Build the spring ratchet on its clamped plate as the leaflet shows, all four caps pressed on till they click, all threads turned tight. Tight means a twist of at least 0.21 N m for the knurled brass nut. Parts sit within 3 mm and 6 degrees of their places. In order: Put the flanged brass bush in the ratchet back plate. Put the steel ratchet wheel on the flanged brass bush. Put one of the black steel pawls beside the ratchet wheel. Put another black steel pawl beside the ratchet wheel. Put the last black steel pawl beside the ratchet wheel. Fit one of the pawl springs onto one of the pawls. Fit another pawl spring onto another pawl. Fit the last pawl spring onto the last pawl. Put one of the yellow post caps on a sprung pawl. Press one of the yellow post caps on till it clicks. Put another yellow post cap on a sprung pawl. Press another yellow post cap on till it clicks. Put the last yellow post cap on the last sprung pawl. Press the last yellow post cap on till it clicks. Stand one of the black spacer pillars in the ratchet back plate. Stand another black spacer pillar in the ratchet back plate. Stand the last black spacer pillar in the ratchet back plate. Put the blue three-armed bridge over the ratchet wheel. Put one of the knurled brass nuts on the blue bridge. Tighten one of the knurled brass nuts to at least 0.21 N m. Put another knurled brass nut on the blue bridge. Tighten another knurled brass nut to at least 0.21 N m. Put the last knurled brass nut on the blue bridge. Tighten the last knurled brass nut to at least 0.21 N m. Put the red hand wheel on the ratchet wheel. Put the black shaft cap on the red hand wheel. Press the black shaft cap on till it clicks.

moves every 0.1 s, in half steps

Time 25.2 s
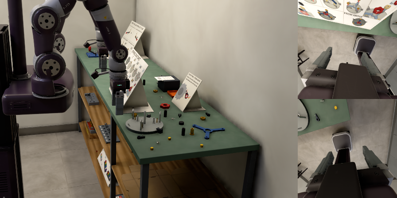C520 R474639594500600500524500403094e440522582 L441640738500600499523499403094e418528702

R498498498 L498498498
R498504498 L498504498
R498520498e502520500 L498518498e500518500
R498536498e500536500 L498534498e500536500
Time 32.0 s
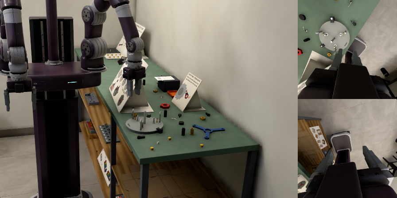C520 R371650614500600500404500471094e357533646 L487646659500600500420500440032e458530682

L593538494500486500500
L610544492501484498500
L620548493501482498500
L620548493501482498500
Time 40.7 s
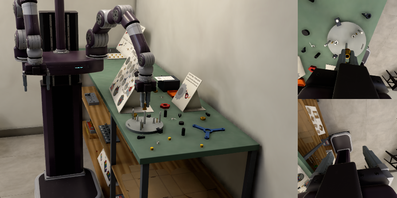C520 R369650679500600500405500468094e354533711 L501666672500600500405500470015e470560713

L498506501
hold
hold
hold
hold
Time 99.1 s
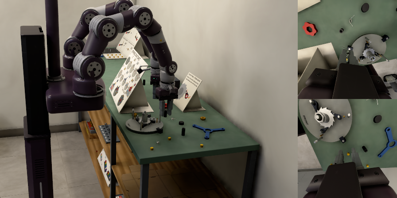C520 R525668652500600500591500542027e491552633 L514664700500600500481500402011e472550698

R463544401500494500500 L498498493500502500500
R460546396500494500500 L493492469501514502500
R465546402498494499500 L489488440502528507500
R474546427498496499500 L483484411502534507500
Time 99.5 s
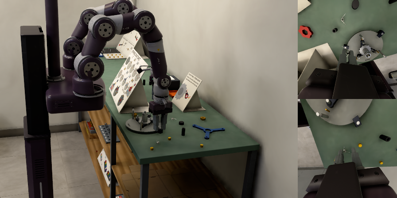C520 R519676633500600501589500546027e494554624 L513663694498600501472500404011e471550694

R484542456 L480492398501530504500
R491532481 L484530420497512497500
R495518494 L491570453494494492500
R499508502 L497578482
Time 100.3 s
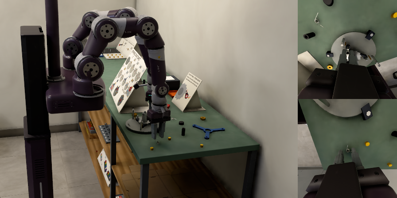C520 R517684628500600500588500547027e497560621 L510678677500600500464500407011e476559683

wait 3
L498498501
hold
R497498503
L498498501
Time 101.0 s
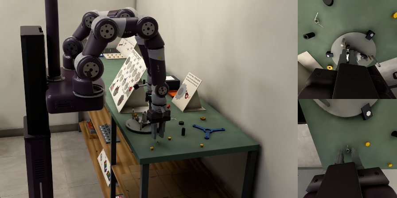C520 R517684628500600500588500547027e497560622 L510678677500600500464500407011e476560683

hold
hold
hold
L498502499
L498506499
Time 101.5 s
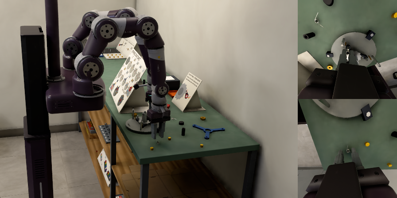C520 R517684628500600500588500547027e497560622 L510678677500600500464500407011e477560683

L498512499
L498514499
L496516501
L496516501
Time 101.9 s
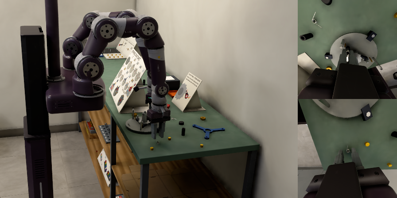C520 R517684628500600500588500547027e497560622 L510682677500600500464500407011e478562683

L498516501
L498516501
hold
L498502499
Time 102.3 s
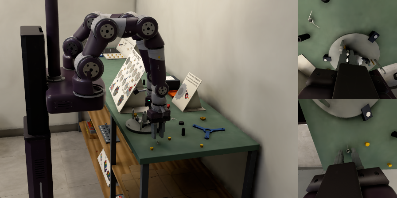C520 R517684628500600500588500547027e497560622 L510685677500600500464500407011e479565683

L498498499501500502500
hold
L499500502500500500500
L498500501
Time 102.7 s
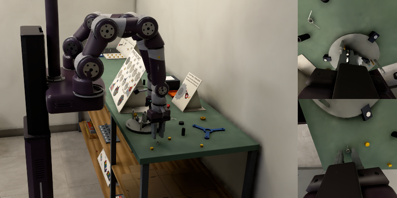C520 R517684628500600500588500547027e497560622 L510685677499600500464500407011e479565683

hold
hold
R500514500 L498498501500500500510
R500530500 L498494501500500500506
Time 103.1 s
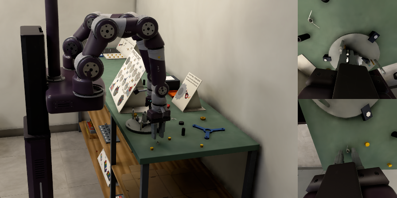C520 R517685628500600500588500547027e498561622 L510685677499600500464500407020e479565683

R498532499 L498470499
R498522499 L500438500
L501408502
R496502501501500498481 L507398511500502500510
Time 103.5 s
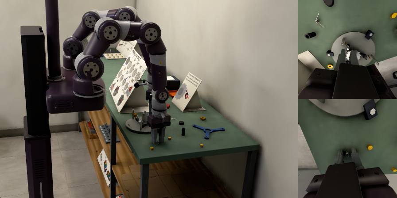C520 R517690628500600500588500547027e500565622 L511674677499600500464500407017e475557684

L535430529500504500500
R498494501498502499500 L567480549500508500500
R499470504498504499496 L585526559500510500500
R497442511500512500500 L587552559500510500500
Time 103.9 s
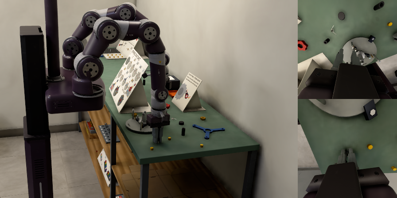C520 R517688628500600500589500546011e499563623 L522668685499600500459500409027e477557689

R483428535500538500500 L581562558501508498500
R470426558500566500504 L572560553501508498500
R461430574502582501500 L551554538501506496500
R460432578501588502500 L529546523501504496500
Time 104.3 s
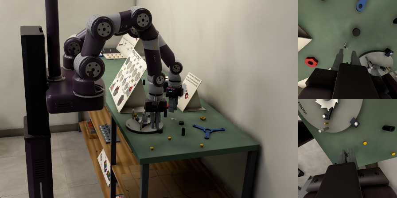C520 R513675636501600499599499515011e489551627 L536679695499600500455499411027e487574695

R462436578501588502500 L512532510
R462438578501588502500 L504520501
R462450578502588501500
R463470575502586501500 L498502499
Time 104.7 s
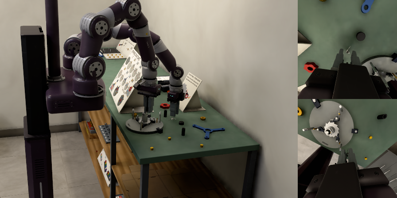C520 R505662652501600499589499454011e478543633 L539685697500600500454500411027e489579696

R473522557502564501500
R483568535501540502500
R492580514502518501500
R496562505
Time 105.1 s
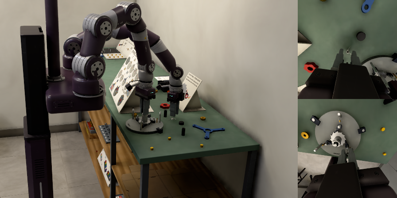C520 R501671662500600499564499423011e480551642 L539685697500600500454500411027e489579696

R496540499
R496522499
L496498499
hold
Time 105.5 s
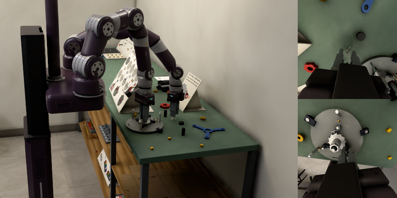C520 R501677662501600500564499423011e482555644 L539685697500600500454500411027e489578696

hold
R498500499
hold
hold
L499498498
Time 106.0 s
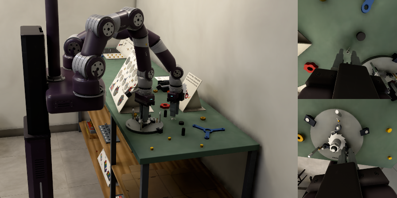C520 R501677662501600500564499423011e482555644 L539685697500600500454500411027e489578696

hold
hold
hold
R498504499499502502500
R498510499
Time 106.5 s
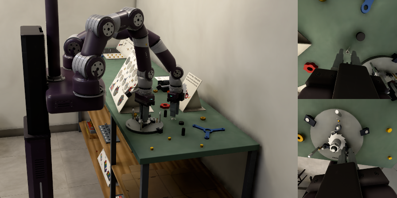C520 R501677662500600500563500423011e482555644 L539685697500600500454500411027e489579696

R498514499
R496514499
R496514499
R498514499
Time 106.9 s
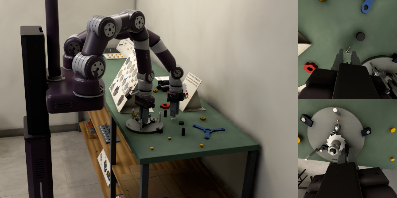C520 R500681662499600499563500422011e483558645 L539685697500600500454500411027e489579696

R498514499
R498514499
R498508499
hold
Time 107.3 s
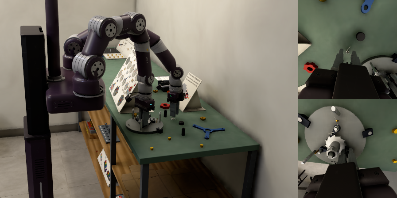C520 R500683662500600499563500422011e484560646 L539685697500600500454500411027e489579696

hold
R498500499502500501510 L499514498
R498494499502500501506 L497528495
R498468499 L497532495
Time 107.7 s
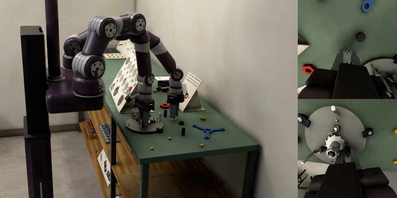C520 R500683662499600500563501422021e484560646 L539687696500600500454500411027e489581695

R501436498 L498522499
R503406497 L498510499500500500500
R514392489500502500513 L498502499500500500481
R545418470500504500500
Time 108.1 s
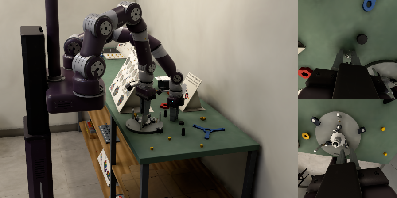C520 R502666661500600501563501422017e479547639 L539692696500600500454500411022e490584695

R578456450498508501500 L496492499
R597494439498508501500 L490472497500506500500
R604516437498508499500 L477446493500514500500
R603528435501508498500 L446428484500532500496
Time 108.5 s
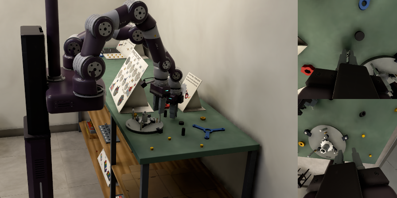C520 R520663650499600501559501419030e487547631 L537686695500600500450500414011e488578695

R601528434499510498500 L418420475500548500500
R604528433499510498500 L402418471500558500504
R606528433499510498500 L400418470499560502500
R605530435499508498500 L398424470499560504500
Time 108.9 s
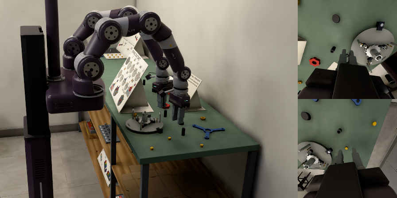C520 R541669637498600501553502415030e501557623 L519670690502600500421501438011e476556692

R605532435499508498500 L397432467499560504500
R601534436499508496500 L391448459501558502500
R593536440499508496500 L394474456501554502500
R562542460499506498500 L419530465501540502500
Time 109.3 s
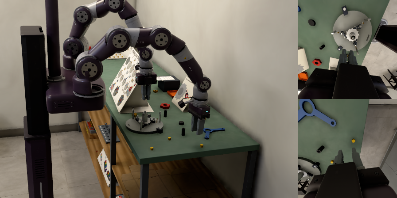C520 R560675626499600501549501413030e513571616 L501660683501600500405501470011e461542687

R531548480499504498500 L450578479501522502500
R510540495 L478588491499510502500
R504522499 L492566500
R498508501 L496540501
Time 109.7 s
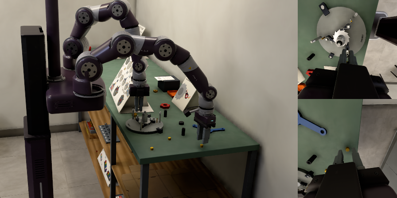C520 R567684622499600500547501412030e516579615 L492675679499600500401499485011e468552684

L496522501
hold
L498502501
hold
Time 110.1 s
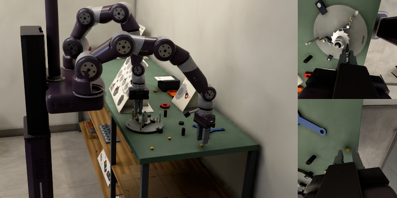C520 R566684622500600500547500412030e516579615 L492678679500600500401500484011e469554684

hold
hold
hold
L496504501e494510498
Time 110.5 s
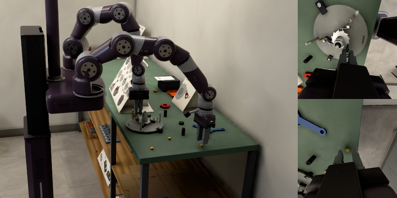C520 R566684622500600500547500412030e516579615 L492678679500600500401500484011e469554684

L496510501502500499500e499514498
L496514501
L498512499
L498516499
